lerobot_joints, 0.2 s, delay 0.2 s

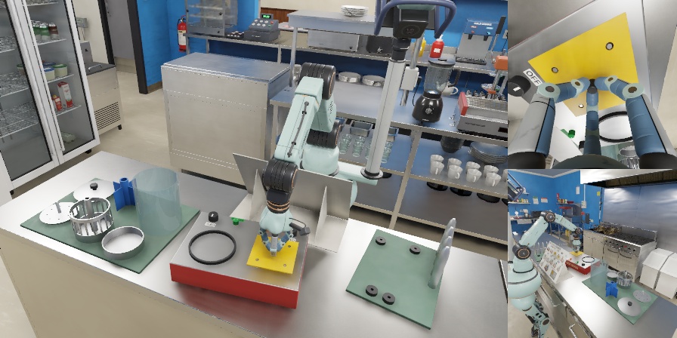R joints -2 33 86 -1 57 46, 556 13 131, -1 -2 -100, 72 -69 0, 8, tips 0 -12 146, 11 6 146, -10 6 146. Torso joints 318. Base. Camera 1302 254 852, -80 -33 -50, -40 91 3
{"j1.pos": -1.8, "j2.pos": 33.2, "j3.pos": 86.4, "j4.pos": -1.2, "j5.pos": 56.5, "j6.pos": 46.3, "grip.pos": 6, "thumb_x.pos": 0.0, "thumb_y.pos": -12.3, "thumb_z.pos": 145.7, "index_x.pos": 10.7, "index_y.pos": 5.8, "index_z.pos": 145.8, "middle_x.pos": -9.9, "middle_y.pos": 5.6, "middle_z.pos": 146.2, "t1.pos": 317.5, "forward.pos": 0.0, "left.pos": 0.0, "turn_left.pos": 0.0}

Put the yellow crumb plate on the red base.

{"j1.pos": -1.7, "j2.pos": 34.4, "j3.pos": 86.9, "j4.pos": -1.3, "j5.pos": 54.9, "j6.pos": 46.3, "grip.pos": 0, "thumb_x.pos": 0.0, "thumb_y.pos": 1.4, "thumb_z.pos": 137.9, "index_x.pos": -8.0, "index_y.pos": -4.2, "index_z.pos": 133.1, "middle_x.pos": 9.1, "middle_y.pos": -5.2, "middle_z.pos": 133.2, "t1.pos": 317.6, "forward.pos": -0.2, "left.pos": 0.0, "turn_left.pos": 0.0}
